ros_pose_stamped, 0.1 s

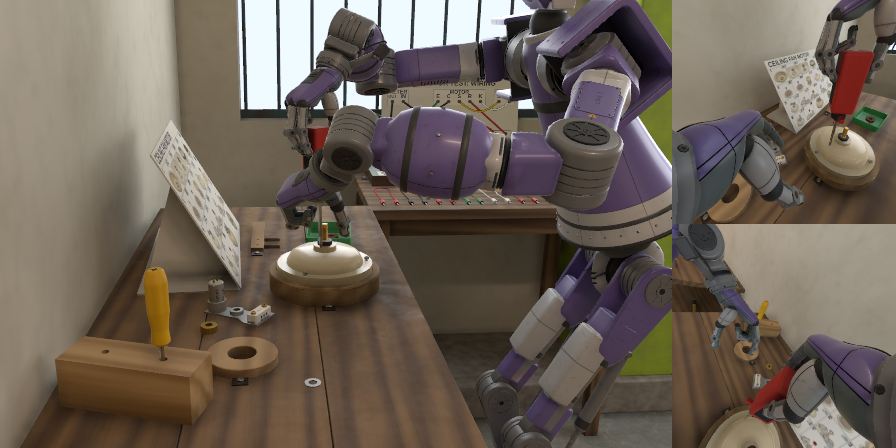R 516 110 283, -4 7 -100, 82 57 1, 35, tips 21 13 125, 20 63 126, 6 63 123, -10 44 56. L 517 260 187, -25 -43 -87, -88 48 1, 48, tips 15 -4 124, 15 -89 125, 6 -43 74, -10 -40 66. Base. Camera 574 1307 509, -8 -95 -29, -100 8 1
right_pose: {position: {x: 0.5156, y: 0.1104, z: 0.2833}, orientation: {x: -0.462, y: -0.886, z: -0.023, w: 0.032}}
right_gripper: {position: 0.0355}
right_thumb: {thumb_x: 0.0207, thumb_y: 0.0125, thumb_z: 0.1248}
right_index: {index_x: 0.0204, index_y: 0.0630, index_z: 0.1256}
right_middle: {middle_x: 0.0059, middle_y: 0.0630, middle_z: 0.1235}
right_ring: {ring_x: -0.0102, ring_y: 0.0437, ring_z: 0.0558}
left_pose: {position: {x: 0.5171, y: 0.2596, z: 0.1870}, orientation: {x: 0.492, y: -0.831, z: 0.128, w: 0.225}}
left_gripper: {position: 0.0475}
left_thumb: {thumb_x: 0.0149, thumb_y: -0.0039, thumb_z: 0.1245}
left_index: {index_x: 0.0152, index_y: -0.0893, index_z: 0.1254}
left_middle: {middle_x: 0.0063, middle_y: -0.0434, middle_z: 0.0739}
left_ring: {ring_x: -0.0099, ring_y: -0.0404, ring_z: 0.0657}
base: {forward: 0.0000, left: 0.0000, turn_left: 0.000}

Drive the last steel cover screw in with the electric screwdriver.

right_pose: {position: {x: 0.4728, y: 0.0857, z: 0.2935}, orientation: {x: -0.505, y: -0.862, z: -0.021, w: 0.028}}
right_gripper: {position: 0.0210}
right_thumb: {thumb_x: 0.0131, thumb_y: 0.0567, thumb_z: 0.1097}
right_index: {index_x: 0.0197, index_y: 0.0396, index_z: 0.1157}
right_middle: {middle_x: 0.0053, middle_y: 0.0494, middle_z: 0.1170}
right_ring: {ring_x: -0.0102, ring_y: 0.0429, ring_z: 0.0554}
left_pose: {position: {x: 0.5166, y: 0.2590, z: 0.1872}, orientation: {x: 0.492, y: -0.831, z: 0.128, w: 0.225}}
left_thumb: {thumb_x: 0.0149, thumb_y: -0.0046, thumb_z: 0.1245}
left_index: {index_x: 0.0152, index_y: -0.0887, index_z: 0.1253}
left_middle: {middle_x: 0.0063, middle_y: -0.0435, middle_z: 0.0740}
left_ring: {ring_x: -0.0099, ring_y: -0.0404, ring_z: 0.0653}
base: {forward: 0.0001, left: 0.0001, turn_left: 0.000}
